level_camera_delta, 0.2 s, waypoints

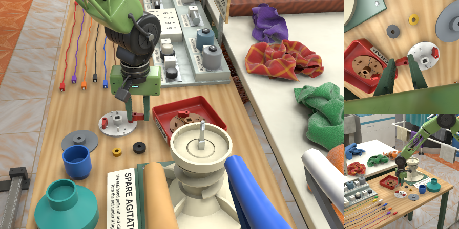R -77 613 730, 0 100 0, -100 0 3, 30. Camera 665, 1 64 77, 100 -1 0

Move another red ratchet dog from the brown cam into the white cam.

R459509503500500501495
